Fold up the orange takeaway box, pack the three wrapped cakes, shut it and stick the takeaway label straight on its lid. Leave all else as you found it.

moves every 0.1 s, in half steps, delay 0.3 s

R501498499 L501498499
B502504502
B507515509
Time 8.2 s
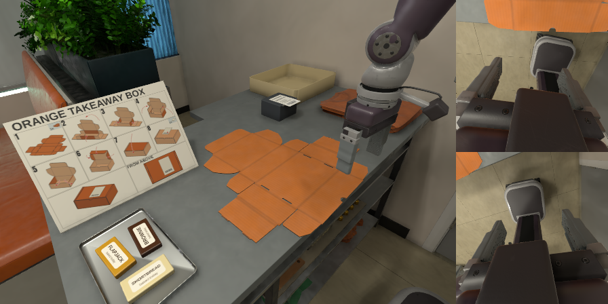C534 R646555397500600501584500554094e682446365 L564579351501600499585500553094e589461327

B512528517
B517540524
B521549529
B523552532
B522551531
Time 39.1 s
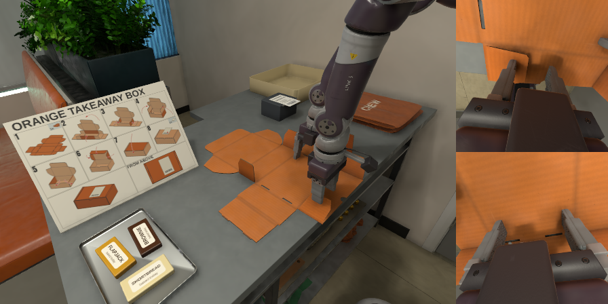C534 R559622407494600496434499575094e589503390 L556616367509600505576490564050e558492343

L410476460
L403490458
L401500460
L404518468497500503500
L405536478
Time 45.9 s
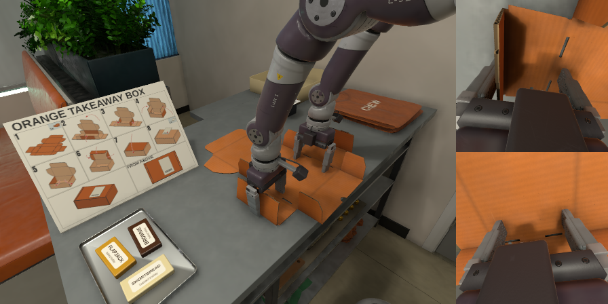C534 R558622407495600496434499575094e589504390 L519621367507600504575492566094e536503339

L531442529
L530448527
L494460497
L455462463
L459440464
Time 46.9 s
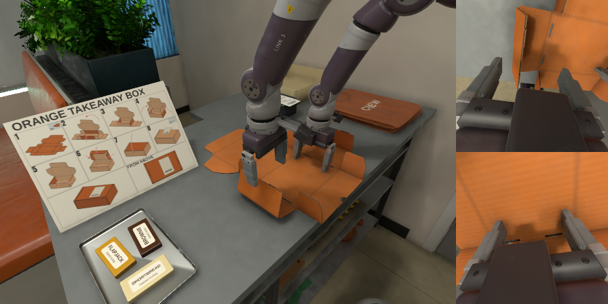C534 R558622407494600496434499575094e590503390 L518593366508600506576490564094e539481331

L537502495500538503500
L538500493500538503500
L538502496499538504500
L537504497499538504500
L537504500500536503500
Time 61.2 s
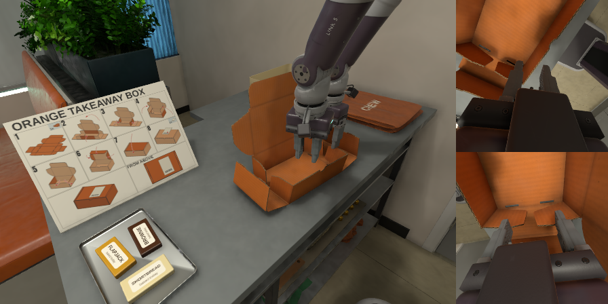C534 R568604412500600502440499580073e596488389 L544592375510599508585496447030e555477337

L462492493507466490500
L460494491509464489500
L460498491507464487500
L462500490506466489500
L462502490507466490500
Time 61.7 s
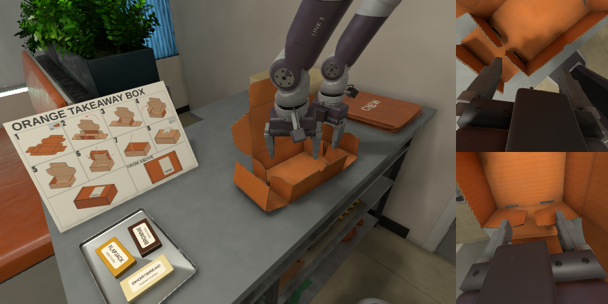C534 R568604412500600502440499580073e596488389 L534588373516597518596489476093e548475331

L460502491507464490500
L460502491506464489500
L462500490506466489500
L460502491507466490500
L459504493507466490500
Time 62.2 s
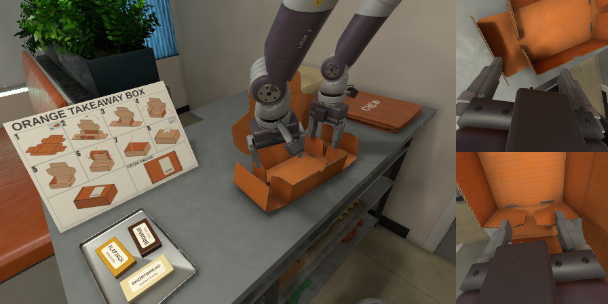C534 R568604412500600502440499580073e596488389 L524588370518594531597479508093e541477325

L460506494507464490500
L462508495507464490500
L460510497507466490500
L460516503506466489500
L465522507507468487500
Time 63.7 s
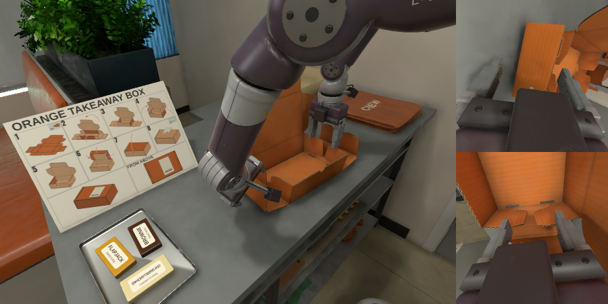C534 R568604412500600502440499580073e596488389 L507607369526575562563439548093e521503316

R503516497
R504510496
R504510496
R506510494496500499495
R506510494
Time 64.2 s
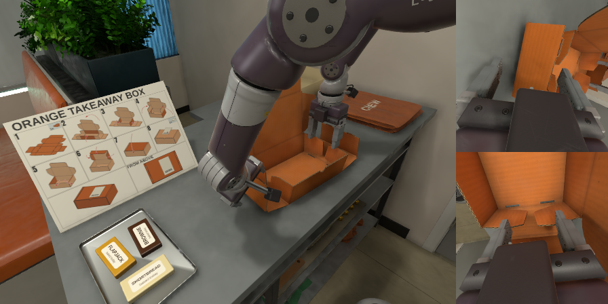C534 R568604412501600501440500580074e596488389 L507607369526574562562439548093e521503316

R507512493497500500489
R506514494
R504516496
R504518496
R506520497
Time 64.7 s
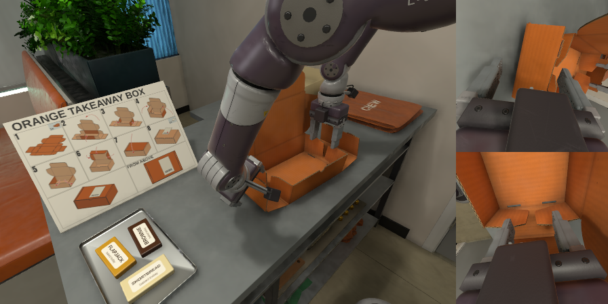C534 R568605411501600500440501580063e597487389 L507607369526574562562439548093e521503316

hold
hold
R504520496 L517518523501510499500
L531530540503516497500
L535518538503512497500
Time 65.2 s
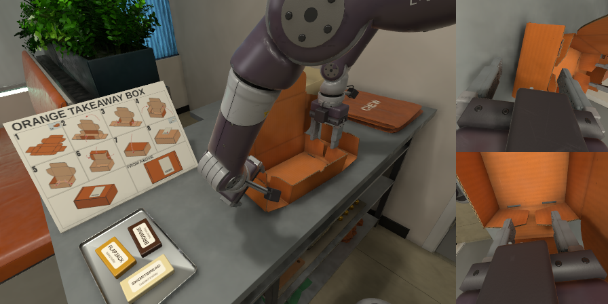C534 R568605411501600500440501580062e596488389 L507607369526574562562439548093e521503316

L532496527
L531476520499502499500
L528462517
L530458519497504497500
L531460520496506496500
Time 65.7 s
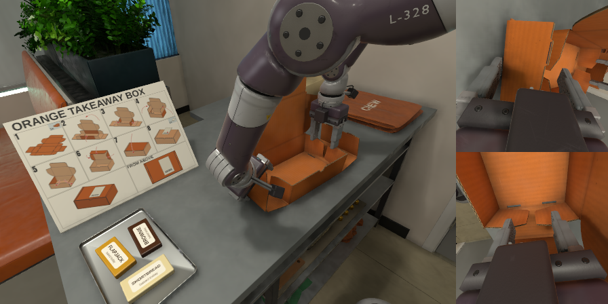C534 R568605411501600500440501580062e596488389 L514610376532573560565437542094e522508321

L535466524493508496500
R504520496 L539472529493508496500
L538482527494506494500
L534490523494506494496
L515504510496506496500
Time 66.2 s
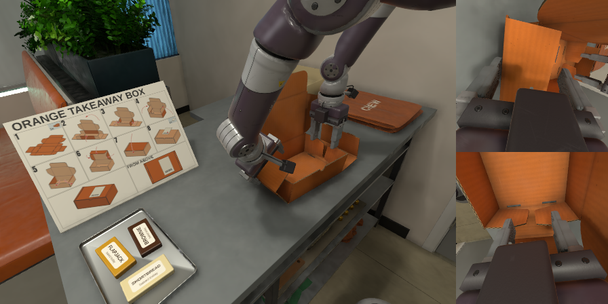C534 R568605411501600500440501580062e596488389 L522600381536575555565437543094e528498325

L496514499496506496470
L493518496490508501500
L499518499483508508494
L504520504479506515500
L507524504476504518500
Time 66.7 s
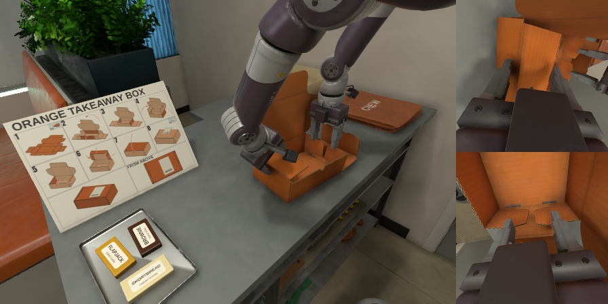C534 R568605411501600500440501580062e596488389 L526600384542577548565438543064e530498329

L507526504476504521500
L504528504476504524494
L503526503476504527500
L506524503477502525496
L503520503479500524500
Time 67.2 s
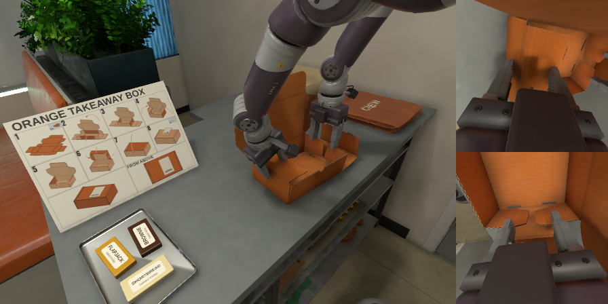C534 R568605411501600500440500580062e596488389 L526606384531591529576458549053e534498336

L501522501481500524492
L499520499484500524500
L497520497489500525490
L492516497493500530490
L493514499498500533500
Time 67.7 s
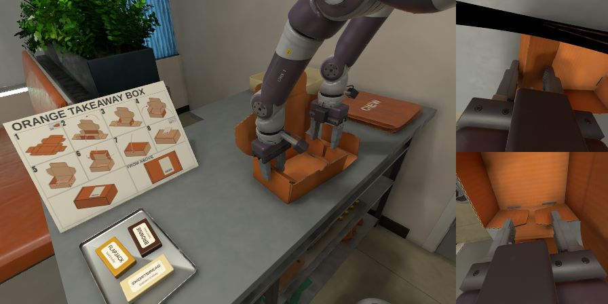C534 R568605411501600500440500580062e596488389 L525612384509599509584488553041e541498344

L492508500508500531500
L492504500514502528500
L493502499515504524500
L492504497514504520500
L492504497514502517500
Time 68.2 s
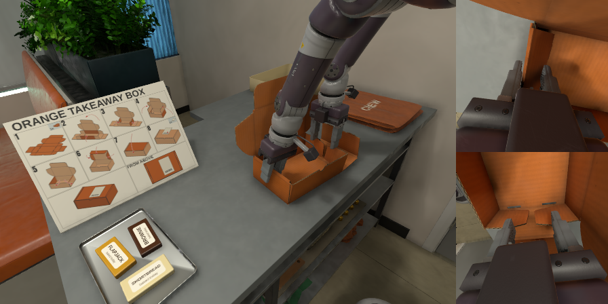C534 R568605411501600500440500580062e596488389 L523614383481598509584511554033e548498347

L490504496515502516500
L490506496517504514500
L489506494518504513500
Re494514506 L490506493517502514500e524540445
L489506491515502513500e513524468
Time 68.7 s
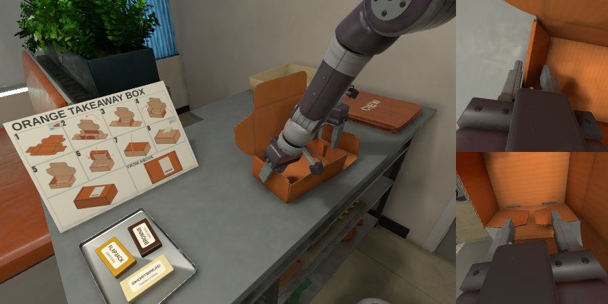C534 R568605411501600500440500580062e596488389 L521614384466591525583516553032e556503336

L490508493511502511500e503512489
L492510494507502507500e497506500
L494514494504502504500e496506504
L494516494
L493520493
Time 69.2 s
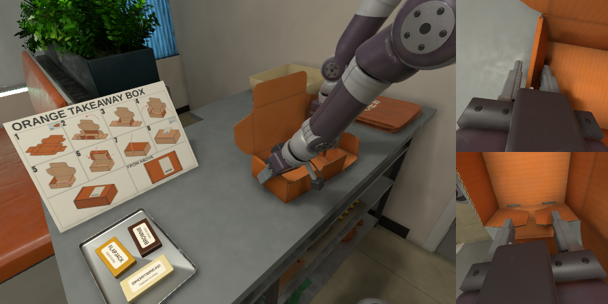C534 R568605411501600500440500580062e596488389 L520615383458582539583517553032e560510325

L493520493
L494520491
L494522491497498500496e493512510
L493526493e493514510
L493528493500500500490e496520504
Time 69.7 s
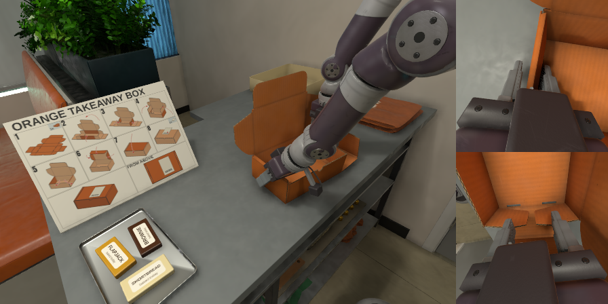C534 R568605411501600500440500580062e596488389 L519617383458581541583516553032e560512325

L494528494501502501500e499524499
L494528494e500526497
Le500526494
hold
hold
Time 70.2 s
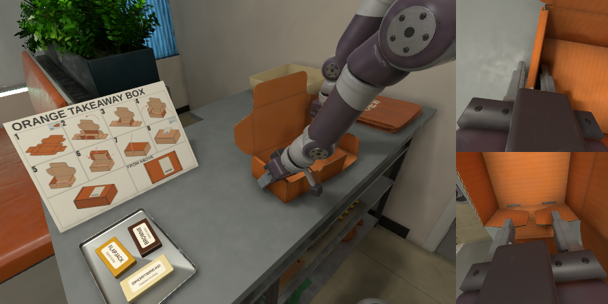C534 R568605411500600500440500580062e596488389 L519618383458582539583517553023e558512328

hold
R501490496 L493524496
R503466494 L494526497
R500458500e511476492 L494526497e500526500
R503470500e513476496 L494524497503500503519e499522501
R503480500496508501500e507488499 L497508497e503510497
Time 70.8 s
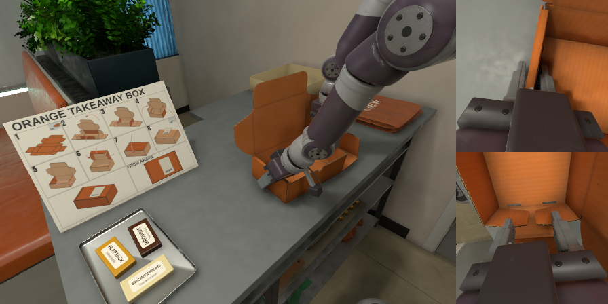C534 R569604411501600499440501580063e596487389 L519619383459582539583517553023e558511329

R501482499494518506531e508492500 L499492499501500501532e503492497
R504480496493528507500 L507486504492498494500
R509476494493532510500 L517484509483496486520
R510480496493532510500 L524490504478496480500
R507484499494530508500 L521498504478496480500
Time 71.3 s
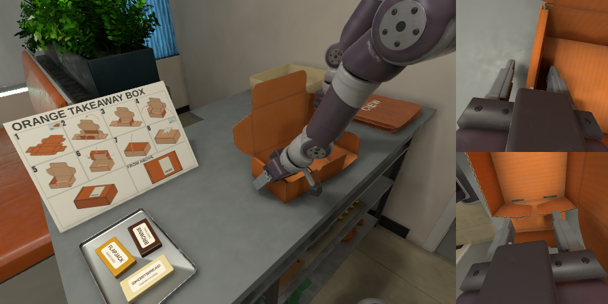C534 R570597411499600497445502583074e600481388 L519618382459583538583516553056e557509330

R504488499493526507500 L517502503479496481514
R504490501493524507500 L516504499482496484500
R506490500494522506500 L514504497483498486500
R508490500494520506500 L511504500483498486504
R510490501494524508500 L508512500483498483500
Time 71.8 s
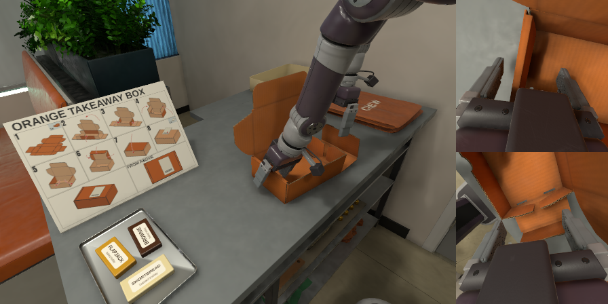C534 R571592410490599493470504595094e606476388 L523616384472594520583514554090e551498347

R511492503494528508500 L510518501483498480500
R514492506491532508500 L510518501489498483500
R513494507491534508500 L506514500
R513496510493536510500 L501514499
R514498509493534510500e517498514 L501518499e501514501
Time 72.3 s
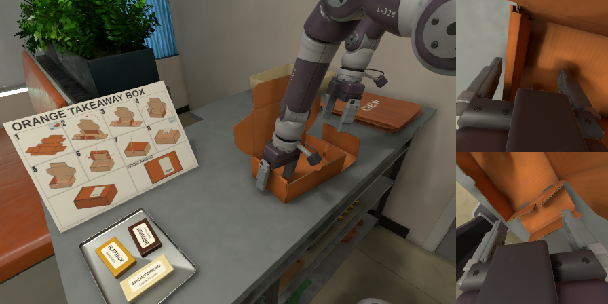C534 R573589411481598491492508599094e610474389 L526620384486599502584510554094e547500354

R514498511491534511500 L500518497
R514502514491536511500
R513502516493536510500
R513502513493534510500 L500516497
R511500514491534511500
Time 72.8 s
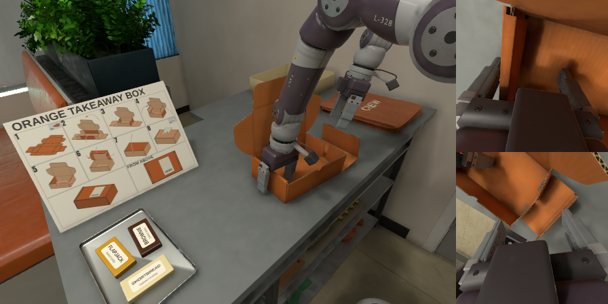C534 R577588414470595492523516596094e616473392 L527621384492600502584506554093e546502353

R513502516491534511500
R513504516493536510500
R513506516491536508500
R511506514491536508500
R510508516493534510500
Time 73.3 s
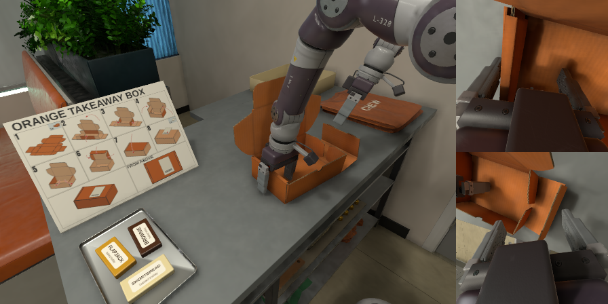C534 R581589418458591497551527582094e622474394 L527621384492600502584505554092e546502353

R508508517493534510500
R508512517491534511500
R503530511489524517500
R499552501486510523500
R496564496484502527500
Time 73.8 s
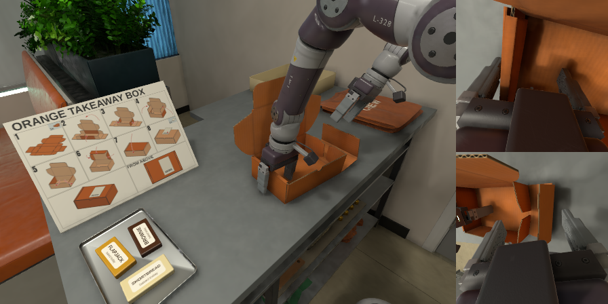C534 R584592422451587505572537559094e626478394 L527621384492600502584505554092e546502353

R496566496484498527500
R497546497490498518500
hold
R500502497500500503500
hold
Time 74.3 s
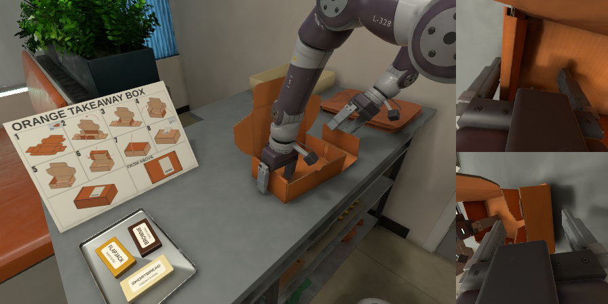C534 R583605422435576499568558544094e629495403 L527621384492600502584505554092e546502353

hold
hold
hold
R489516489499504501500e487512501
R479528479499506501500e477524500
R473518476499504501500
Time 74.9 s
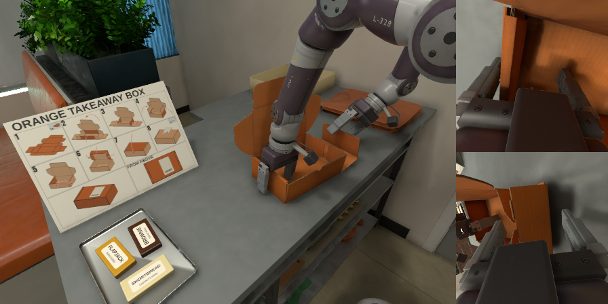C534 R583607422432573498566562543094e630499405 L527621384492600502584505554092e546502353

R470496479
R470474481
R475462483499498499500
R472458483494494497500
R469460480492494497500
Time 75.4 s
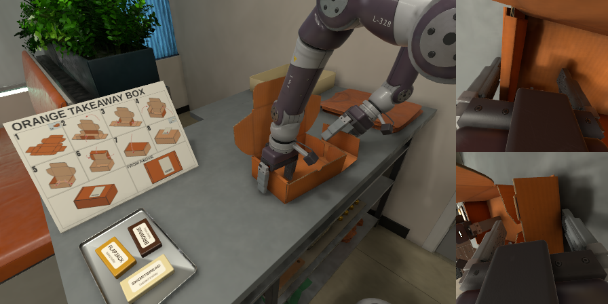C534 R577610417432573499566563541094e625501404 L527621384492600502584505554092e546502353

R463466477492494497500
R461472474493492499500
R459480476494492497500
R466492480494494497496
R486504491493494499500
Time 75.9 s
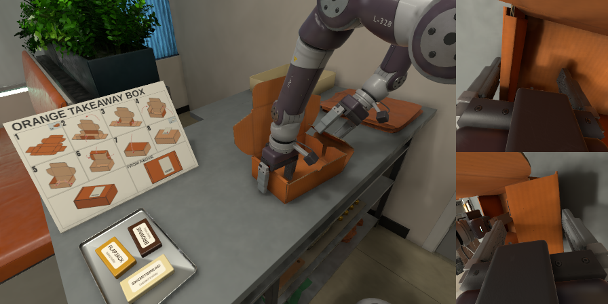C534 R569600412434575493567563540094e620492399 L527621384492600502584505554092e546502353

R506514503494494497474
R508518506496492490500
R501516501499492482493
R497522497503494475500
R497526494507494470500
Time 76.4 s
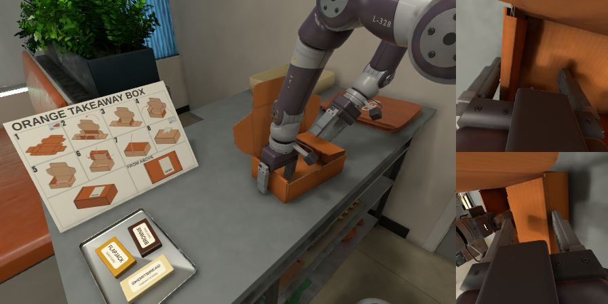C534 R565600410438577485567562541064e615491398 L527621384492600502584505554092e546502353

R497528494510496468500
R499528496510496468494
R500526497510498468500
R500524497513498468496
R504520499513500468500
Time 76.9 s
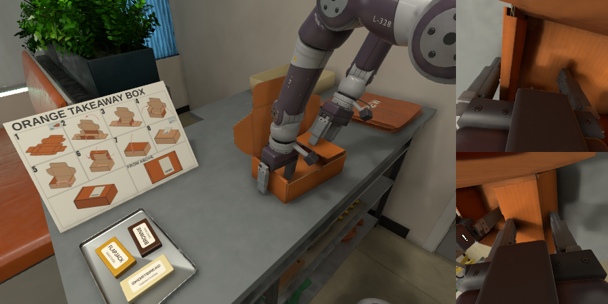C534 R564606410461591487578541547053e607491397 L527621384492600502584505554092e546502353

R506520500514500469494
R510520504517500472500
R510520507519500476490
R513514510526502480488
R511510511533500485500
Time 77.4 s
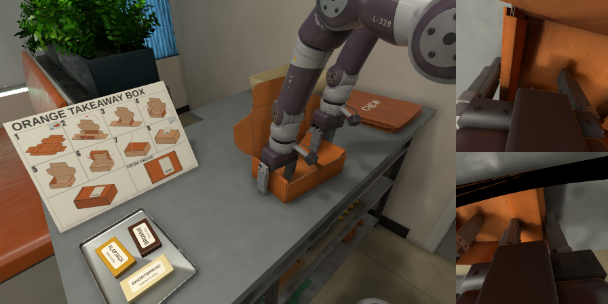C534 R565612410488599497585512552043e596491394 L527621384492600502584505554092e546502353

R510504513534498492503
R508502514534498497500
R508502514530498502500
R508502511528498503500
R510502513525496506500
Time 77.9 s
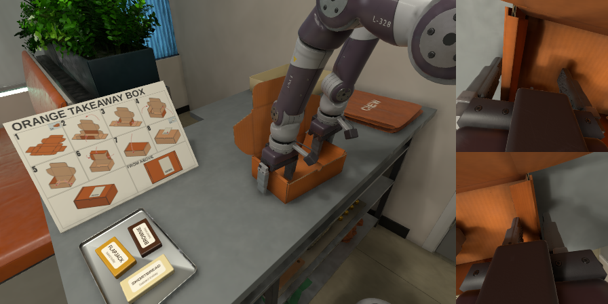C534 R566614412500598521585489552036e589493386 L527621384493600503584505554093e546502353

R508504511523496509500
R511504511521496510500
R511504511521496510500
R510506510518496510500
R510506507518496510500
